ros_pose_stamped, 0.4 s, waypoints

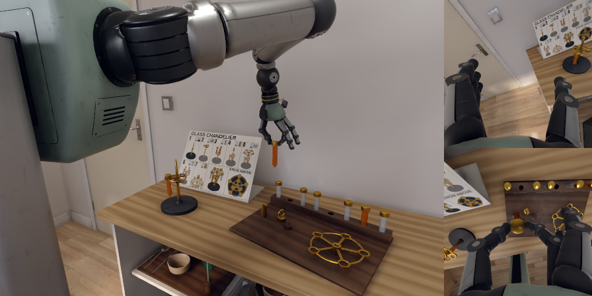R 605 -371 1107, 15 -10 -98, -41 -91 3, 22, tips 0 -21 145, 23 78 145, 0 19 146, -23 78 145. L 424 411 1217, 89 -24 -38, -40 -81 -43, 126, tips 0 76 145, 23 -74 147, 0 -74 147, -23 -74 147. Base. Camera -352 -468 1345, 92 29 -26, 29 -96 -3
right_pose: {position: {x: 0.6052, y: -0.3706, z: 1.1068}, orientation: {x: 0.974, y: -0.206, z: 0.085, w: 0.036}}
right_gripper: {position: 0.0216}
right_thumb: {thumb_x: 0.0000, thumb_y: -0.0208, thumb_z: 0.1447}
right_index: {index_x: 0.0230, index_y: 0.0779, index_z: 0.1450}
right_middle: {middle_x: 0.0000, middle_y: 0.0186, middle_z: 0.1462}
right_ring: {ring_x: -0.0230, ring_y: 0.0779, ring_z: 0.1450}
left_pose: {position: {x: 0.4241, y: 0.4106, z: 1.2175}, orientation: {x: -0.774, y: 0.304, z: -0.552, w: 0.064}}
left_gripper: {position: 0.1261}
left_thumb: {thumb_x: 0.0000, thumb_y: 0.0757, thumb_z: 0.1449}
left_index: {index_x: 0.0230, index_y: -0.0741, index_z: 0.1465}
left_middle: {middle_x: 0.0000, middle_y: -0.0741, middle_z: 0.1465}
left_ring: {ring_x: -0.0230, ring_y: -0.0741, ring_z: 0.1465}
base: {forward: 0.0000, left: 0.0000, turn_left: 0.000}

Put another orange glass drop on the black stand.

right_pose: {position: {x: 0.6113, y: -0.2217, z: 1.1083}, orientation: {x: 0.995, y: -0.040, z: 0.088, w: 0.021}}
right_gripper: {position: 0.0071}
right_thumb: {thumb_x: 0.0000, thumb_y: -0.0110, thumb_z: 0.1417}
right_index: {index_x: 0.0230, index_y: 0.0775, index_z: 0.1452}
right_middle: {middle_x: 0.0000, middle_y: 0.0048, middle_z: 0.1414}
right_ring: {ring_x: -0.0230, ring_y: 0.0775, ring_z: 0.1452}
left_pose: {position: {x: 0.4243, y: 0.4112, z: 1.2172}, orientation: {x: -0.774, y: 0.304, z: -0.552, w: 0.064}}
base: {forward: 0.0001, left: -0.0001, turn_left: 0.000}
